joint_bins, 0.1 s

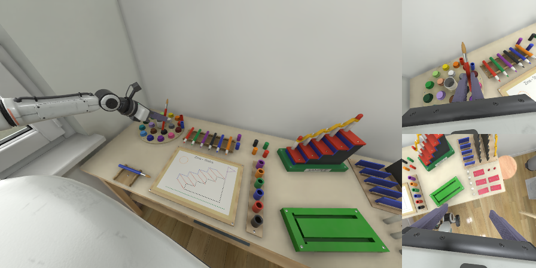R joints 14 109 20 112 -64 105 -137, 329 -419 1107, 17 -4 -98, -26 -97 0, 128. L joints 71 92 -85 104 88 -29 -1, 531 465 873, 71 -16 -69, -23 -97 0, 11. Torso joints 301. Base. Head 29 43. Camera 143 40 1275, 64 35 -68, 48 -88 0

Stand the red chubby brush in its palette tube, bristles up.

128 128 128 128 128 128 128 255 125 123 127 128 89 136 171 0 128 128 128 128 128 128
